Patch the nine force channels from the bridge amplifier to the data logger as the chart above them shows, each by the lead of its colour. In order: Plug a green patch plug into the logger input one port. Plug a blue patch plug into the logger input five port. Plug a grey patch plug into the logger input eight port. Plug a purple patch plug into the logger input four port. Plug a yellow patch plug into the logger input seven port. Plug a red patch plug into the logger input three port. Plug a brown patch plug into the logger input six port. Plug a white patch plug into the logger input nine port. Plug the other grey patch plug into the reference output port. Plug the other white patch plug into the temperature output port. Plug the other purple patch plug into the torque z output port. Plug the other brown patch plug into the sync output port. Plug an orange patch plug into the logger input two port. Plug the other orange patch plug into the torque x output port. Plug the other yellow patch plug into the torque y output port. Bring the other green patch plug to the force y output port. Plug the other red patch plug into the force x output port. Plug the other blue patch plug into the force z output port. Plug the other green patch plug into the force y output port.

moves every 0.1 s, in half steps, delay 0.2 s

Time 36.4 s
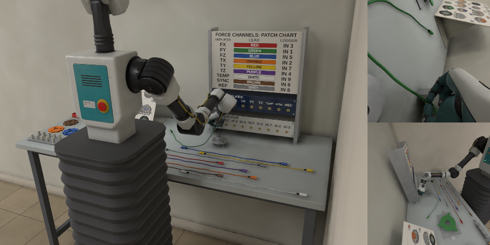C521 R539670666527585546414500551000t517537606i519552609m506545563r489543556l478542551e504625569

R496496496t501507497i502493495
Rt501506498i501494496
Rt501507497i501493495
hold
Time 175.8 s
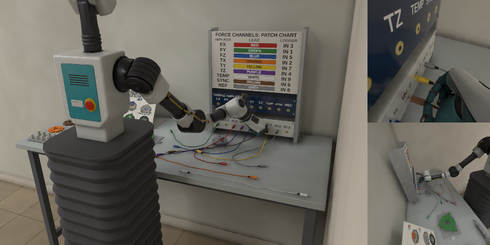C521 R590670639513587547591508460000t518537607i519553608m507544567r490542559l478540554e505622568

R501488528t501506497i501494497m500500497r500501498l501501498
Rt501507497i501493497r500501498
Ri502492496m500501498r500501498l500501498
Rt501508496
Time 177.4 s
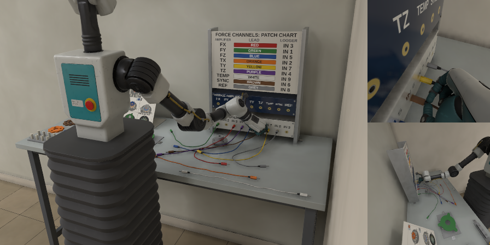C521 R590670641513587547591508460000t518537606i519553608m507545563r490543556l478542551e505621569

R500496502t500501499i500501498m500500502r500499502
Rt499495500i499509499m500499506r500498507l501499504
Rt500493500i499511500m500499510r500499505l501498505
Rt500492501i499510501r500499503
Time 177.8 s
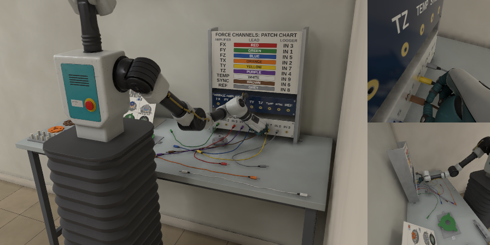C521 R590670641513587547591508460000t518536606i519554607m507545564r490542558l478542552e505621569

Rt500496500i499504500r500500502
Ri500503501m500500502r500500502l500500502
R498494496i499503501r500500502
R495488494r500500502l500500502
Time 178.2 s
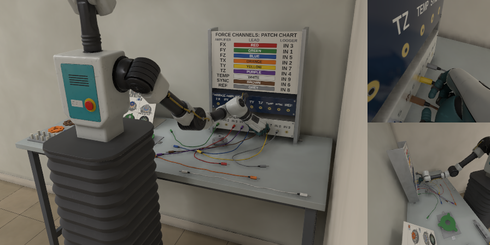C521 R591670641513587547591508460010t518529607i518563607m507544573r490541563l478540557e505621570

R493482491
R491476487r500500502
R482472478i500499500r500499501
R473470464500498500500l501499501
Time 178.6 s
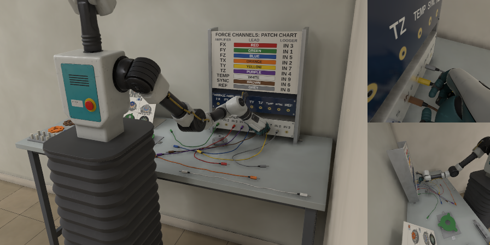C521 R590668639513587547591508460011t518529606i517566608m507544574r490541565l478540559e505622567

R461474447498492498500
R456482432494484499500
R449492420490474497500
R444498417488466497500
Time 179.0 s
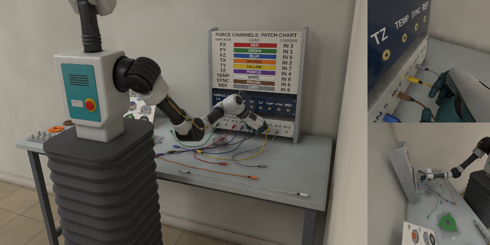C521 R585664632512588547593507463010t518529606i517565608m507544574r490540566l479539560e503628560

R442500417486462495500
R443500423486460495500
R444500431486460495500
R442500437486460495500
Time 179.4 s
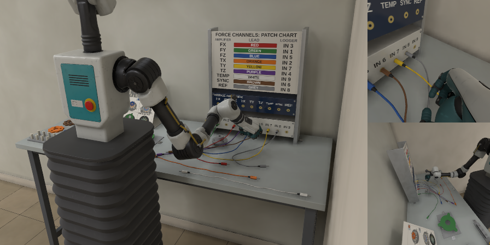C521 R574664615505591541599502484010t518529606i517565608m507544574r490540566l479539560e500637539

R441500443488458495500
R439500445490458497500
R437500449490458497500
R435500452490458497500
